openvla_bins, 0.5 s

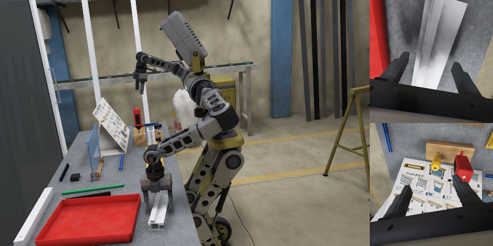R -285 -206 1933, -14 90 41, 45 43 -79, 74. L -98 312 1179, 8 95 30, 99 -6 -9, 78. Base. Camera 1436, -8 -95 -31

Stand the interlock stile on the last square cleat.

128 128 128 128 128 128 173 130 151 135 128 128 128 181 128 128 128
